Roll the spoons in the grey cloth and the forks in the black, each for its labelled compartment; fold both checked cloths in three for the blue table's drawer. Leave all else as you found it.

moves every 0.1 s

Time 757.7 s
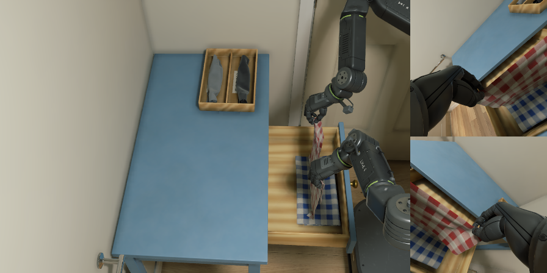C553 R563808489507600499401507514000t514538603i518548606m503545605r489541602l476543592e602730553 L559808434507600499599493492000t513463602i517452605m503453604r489456602l477455592e587737361

R485503501500500503500 L485502501501500503500
R485502502500500504500 L485502501501500504500e498501504
R485502502 L485502502r500501500
R485503502500500503500 L484503502500500504500
R483504502501500503500 L483503502500500504500
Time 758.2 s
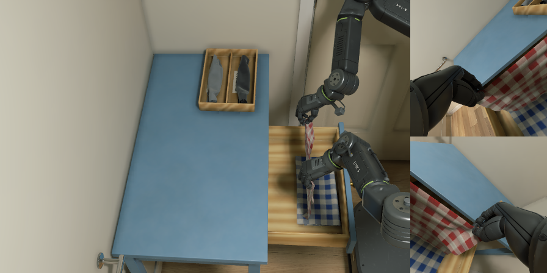C553 R556809490503600499401503514000t514538603i518548606m503545605r489541602l476543592e601732553 L552809435502600500600498491000t513463602i517452605m503453604r489457602l477455592e586738362

R482504502501500504500 L482504502500500504500
R481504502501500504500 L481504501501500504500
R481504502500500504500 L481504501501500504500
R484504502500500504500 L484504501
R488503501 L488503501500500503500
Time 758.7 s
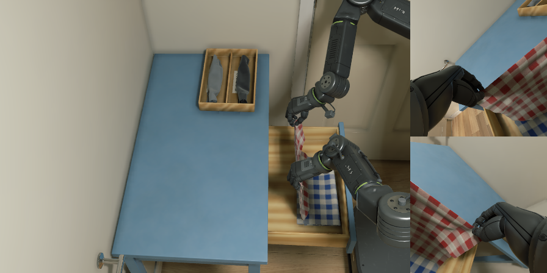C553 R548811491498600500401498514000t514538603i518548606m503545605r489541602l476543592e599735551 L544811436498600500600502491000t513463602i517452605m503453604r489457602l477455592e585740364

R494501501
L498500500
hold
L501499500
hold
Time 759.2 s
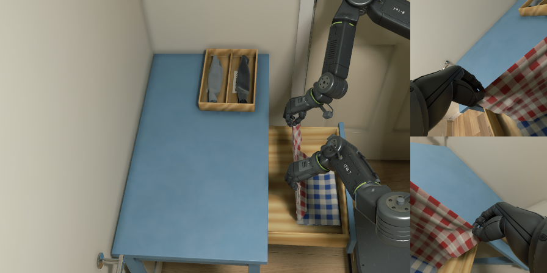C553 R546812491497600500401497514000t514538603i518548606m503545605r489541602l476543592e598735551 L543812436496600500600504492000t513463602i517452605m503453604r489457602l477455592e585740365

hold
hold
hold
hold
hold
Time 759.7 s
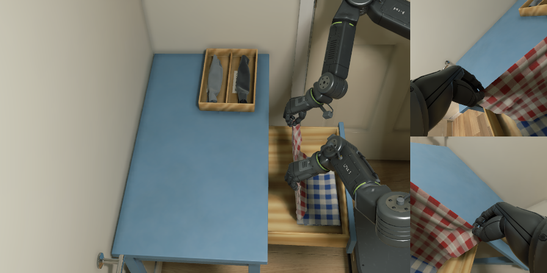C553 R546812491497600500401497514000t514538603i518548606m503545605r489541602l476543592e598735551 L543812436496600500600504491000t513463602i517452605m503453604r489457602l477455592e585741365

hold
hold
hold
R505496500500500499500 L505496499500500499500
R510492499500500498500 L510492499500500498500
R516487499500500497500 L516487499500500496500e504488496
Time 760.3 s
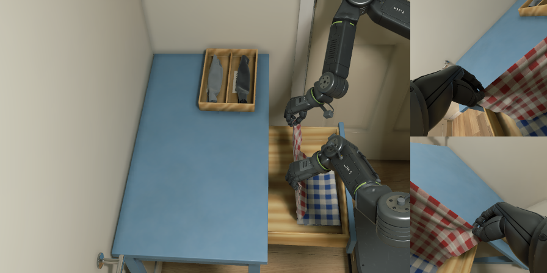C553 R548811491498600500401498514000t514538603i518548606m503545605r489541602l476543592e599735551 L544811436497600500600503491000t513462602i517452605m503453604r489457602l477455592e585740364

R520484499500500496500 L521484498499500495500
R524484498499500495500 L524483498499500495500
R525485498499500495500 L525485498499500495500
R526488498499500495500 L525488498500500495500
R526490498500500495500 L526491498500500495500
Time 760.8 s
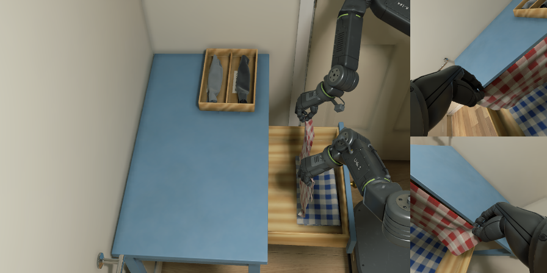C553 R557805490504600499401504514000t514538603i518548606m503545605r489541602l476543592e602730554 L553805435504600500600496491000t513462602i517452605m503453604r489457602l477455592e587735362

R525494498500500495500 L526494497500500496500
R525497498500500496500 L525497497499500496500
R524499498499500496500e503495501 L524499497499500496500e503495498
R523499498 L523499498499500496500e502490501
R521500499500500497500 L521499499e502487502
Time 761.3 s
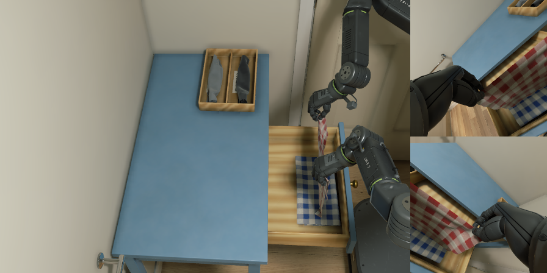C553 R567803489509600498401510514000t514538603i518548606m503545605r489541602l476543592e604728555 L563803434510600499599490492000t513462602i517452605m503453604r489457602l477455592e589733360

R519500499500500497500 L518500499500500497500e502488502
R515501499500500497500 L515501499
R512502499 L513503498500500497500
R509503499500500498500 L509505499
R507504499 L507506499
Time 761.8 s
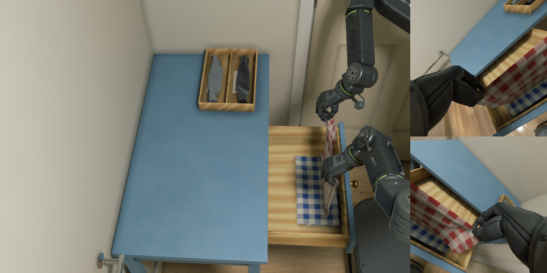C553 R573804489513599498402513514000t514538603i518548606m503545605r489541602l476543592e604728555 L570804433513599499599487492000t513462602i517452605m503453604r489457602l477455592e590731360

R502505500 L502507500
R497505501500500501500 L497507500
R491505501500500502500 L491507501500500502500
R487505501500500503500 L487507501500500503500
R485505501500500503500 L484507501500500504500
